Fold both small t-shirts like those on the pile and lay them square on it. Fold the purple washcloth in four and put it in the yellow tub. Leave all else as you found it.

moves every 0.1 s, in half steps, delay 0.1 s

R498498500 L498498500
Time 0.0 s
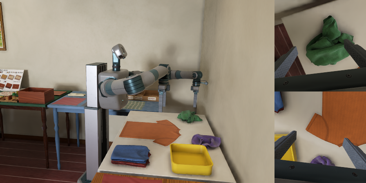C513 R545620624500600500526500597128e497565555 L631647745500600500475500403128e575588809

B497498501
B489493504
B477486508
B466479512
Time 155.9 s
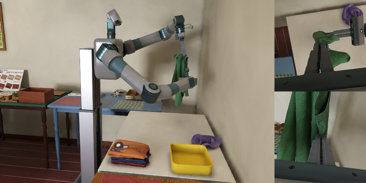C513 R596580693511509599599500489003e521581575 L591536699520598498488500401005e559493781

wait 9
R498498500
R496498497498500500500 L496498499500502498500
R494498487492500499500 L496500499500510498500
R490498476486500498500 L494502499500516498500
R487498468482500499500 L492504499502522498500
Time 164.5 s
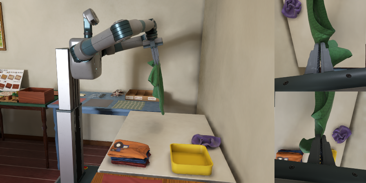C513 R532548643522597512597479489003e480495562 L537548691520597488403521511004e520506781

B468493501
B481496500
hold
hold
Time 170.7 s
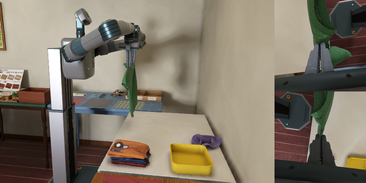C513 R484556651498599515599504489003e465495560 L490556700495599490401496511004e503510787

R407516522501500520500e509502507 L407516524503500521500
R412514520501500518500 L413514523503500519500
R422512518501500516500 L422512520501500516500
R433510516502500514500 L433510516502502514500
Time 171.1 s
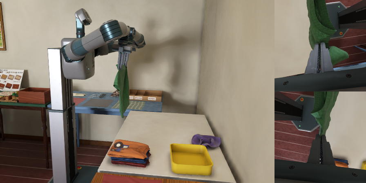C513 R468559655486598515598516489003e466495561 L474559704483598492402484511004e503512790

R446508512502500511500 L445508514502502512500
R458506508503500509500 L460506510502500511500
R473502504 L475502506501500506500
hold
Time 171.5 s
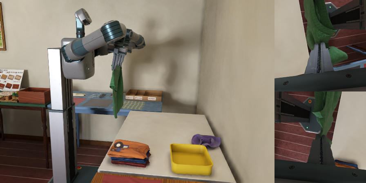C513 R458561657479596516597523489003e467496562 L464561706476597493403477511004e503513790

hold
hold
hold
hold
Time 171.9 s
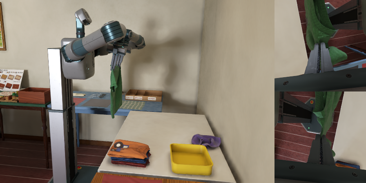C513 R457561657478596517596524489003e467496562 L463561707475597493404476512004e503514791

hold
hold
hold
hold
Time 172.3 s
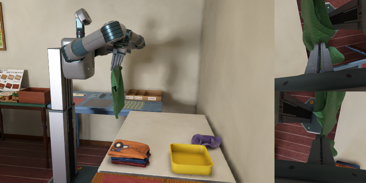C513 R457561657478596517596524489003e467496562 L463561707475597493404476512004e503514791

hold
hold
hold
hold
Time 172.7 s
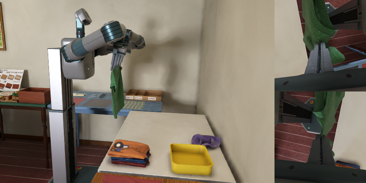C513 R457561657478596517596524489003e467496562 L463561707475597493404476512004e503514791

hold
hold
R498500502
R498504502 L498504502
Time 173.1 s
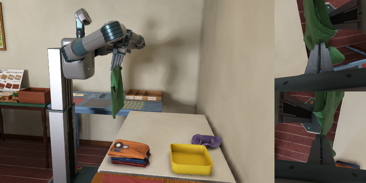C513 R457561657478596517596524489003e467496562 L463561707475597493404476512004e503514791

R498514502e502512502 L498512502e499516504
R498524500e500524500 L498526502e499528504
R498536500e500536500 L498536500e500540502
R498546500e502548500 L498546500e500548502
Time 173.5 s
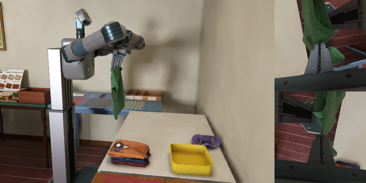C513 R457563658478596517596524489003e467498562 L463563707475597493404476512004e503515791

R496554499e504554501 L496554499e500556502
R496552499e504554501 L496554501e500556502
R496546499e502550500 L498546502e500550502
R498540502e500546500 L498540500e500546502
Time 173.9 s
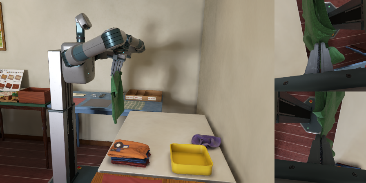C513 R457572657478596517596524489003e468506562 L463572707475597493404476512004e503524791

R498546502e502550502 L498544500e500550502
R498546502e502550502 L498546500e500552502
R498546500e502552500 L498546502e500552502
R498544500e500550500 L498544502e500550502
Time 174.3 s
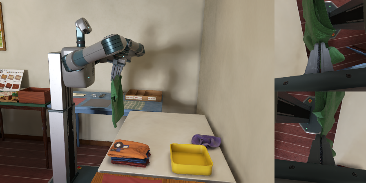C513 R457580658478596517596524489003e468514562 L463580707475597493404476512004e503532791

R498546500e500552500 L496548501e500552502
R496548499e500552500 L496548499e500554502
R496548499e502552500 L498546500e500554502
R498546500e502550500 L498544500e500550502
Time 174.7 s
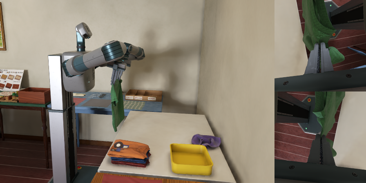C513 R457588658478596517596524489003e468522562 L463588707475597493404476512004e503540791

R498544500e502550500 L498544500e500550502
R498544502e502550500 L498546502e500550502
R498544502e502550502 L498544502e500550502
R498546502e502550502 L498546502e500552502
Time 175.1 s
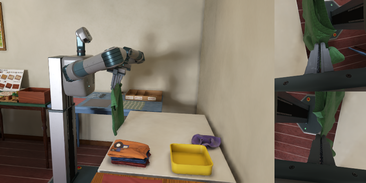C513 R457596657478596517596524489003e468531562 L463596707475597493404476512004e503548791

R498546500e500550500 L498546500e500550502
R498546500e500552500 L498546500e500552502
R498548500e500554500 L498548500e500554502
R498552500e502556500 L496552501e500558502
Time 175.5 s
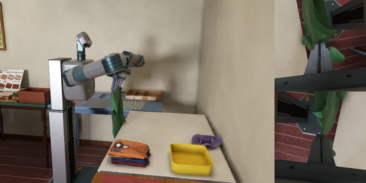C513 R457605658478596517596524489003e468539562 L463605707475597493404476511004e503557791

R496548499e502552500 L498548502e500554502
R496544499e502548500 L498544502e500550502
R498542502e502546500 L498540500e500546502
R498542502e502546502 L498542500e500546502
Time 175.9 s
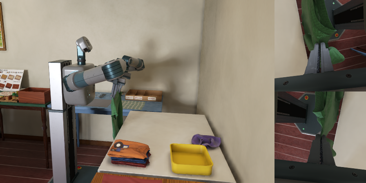C513 R457613657478596517596524489003e468547562 L463613707475597493404476512004e503565791

R498536500e500544502 L498538500e498544502
R498528500e498538500 L498528500e498536502
L498516502e498522500
Le500512502
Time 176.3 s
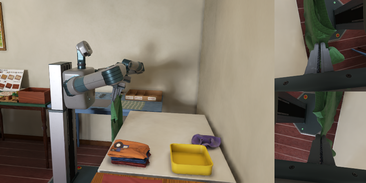C513 R457620657478596517596524489003e467555562 L463620707475597493404476511004e503572791

L496500501
hold
hold
hold
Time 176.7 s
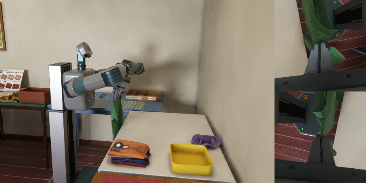C513 R457621658478596517596524489003e467556562 L463621707475597493404476512004e502573791

hold
hold
hold
hold
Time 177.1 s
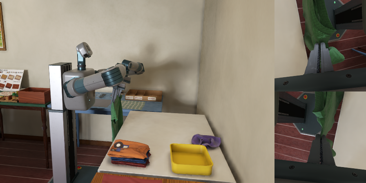C513 R457621658478596517596524489003e467556562 L463621707475597493404476512004e503573791

hold
hold
hold
hold
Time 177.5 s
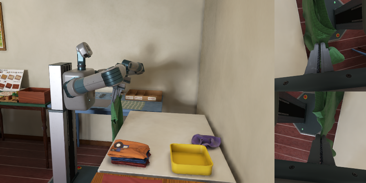C513 R457621658478596517596524489003e467556562 L463621707475597493404476512004e503573791

hold
hold
hold
hold
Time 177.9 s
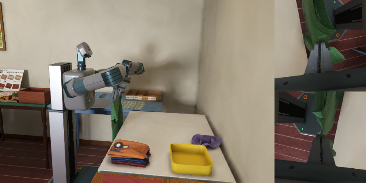C513 R457621658478596517596524489003e467556562 L463621707475597493404476512004e503573791

hold
hold
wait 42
R510508500 L511508498
R523518498498502502500 L525518496
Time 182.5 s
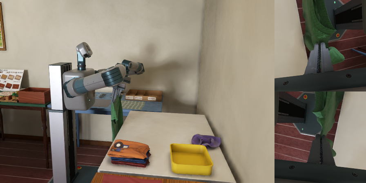C513 R457621658478596517596524489003e467556562 L463621707475597493404476512004e503573791

R533526495 L535526495
R539528494 L541528496
R543530495 L543528497
R545530495 L545528495
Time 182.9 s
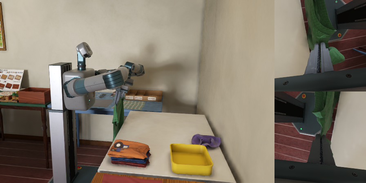C513 R463625657477596516596525488003e469559562 L469625706474596493404475512004e503577791

R550530494 L550528494
R554528492 L554528494
R558530493 L560530493
R562530492e510524504 L562530494
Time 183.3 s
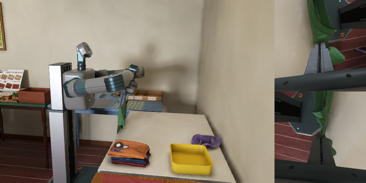C513 R472631656477596516596525488003e470565562 L478630705474596493404475512004e503582792

R564532492e513522510 L564532494
R568532493 L566532494
R568534493 L570534493
R570536491500500498500 L572536491
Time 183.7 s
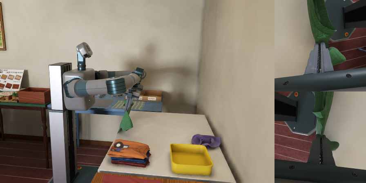C513 R484636654477596516596525488003e472569563 L489636703474596493404475512004e503587791

R572536491 L572536491
R575536490 L574536492
R574536492 L574536492
R576538492e521520524 L576538492
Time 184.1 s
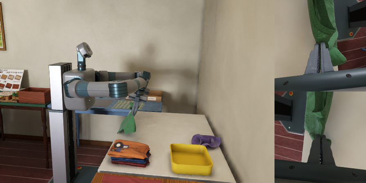C513 R497643653477596517596525488003e475574565 L503643702474596493404475512004e504592789

R576538492499500496500e520520525 L576538492498498498500e505516479
R579538490 L578538492499498496500
R577538490 L578536492
R579538490 L578538492
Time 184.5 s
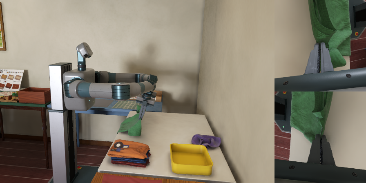C513 R510650651478596516596524488003e478578568 L516650700475596492404476511004e506595786

R579538490501500496500 L578538492501500496500
R578536492 L576538492
R577536490499500494500 L576536492499500494500
R574534492499500494500 L576534492499500494500
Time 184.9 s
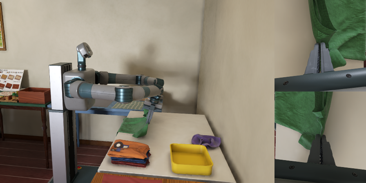C513 R524657649479596517597523489003e482583573 L530657699476597492403477511004e507598780

R575534490497500493500 L576532492499500492500
R574532492499500494500 L574532492e509504457
R572532491499500494500 L572532491499500492500
R570530491499500492500 L570530493
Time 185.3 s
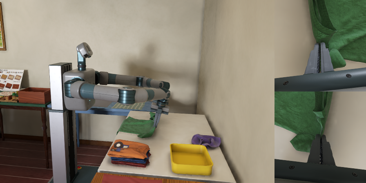C513 R536662648481597516597521489003e486587580 L542662697478597492403479511004e509600774

R568528491497500491500 L568526493499500492500
R568524491498500489500 L568524493500500490500
R564522492498500489500 L566522494500500488500
R562520494500500490500 L562520494500500488500
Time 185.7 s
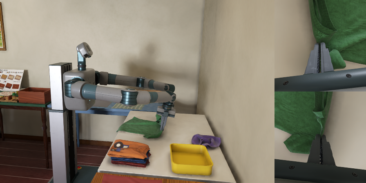C513 R550668646486598515598516489003e489590586 L556668696483598491402484512004e510601766

R560518493500500490500 L559518495500500490500
R556518493498500489500 L556516493500500490500
R552516494498500489500 L554516494500500490500
R548512493498500489500 L548512493500500488500
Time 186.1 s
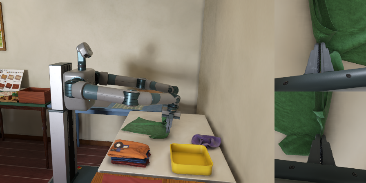C513 R560672645491598515599511489003e492593593 L566671694488599491401489512004e511602759

R543510495498502488500 L545510497500500488500
R539506494498502489500 L537508496500500490500
R525504498499500492500 L525504498
L510500500499500496500
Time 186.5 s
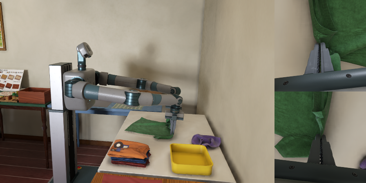C513 R568674644497599514599505488003e493595597 L574673693494599490401495512004e511603754

hold
L498498502
hold
hold
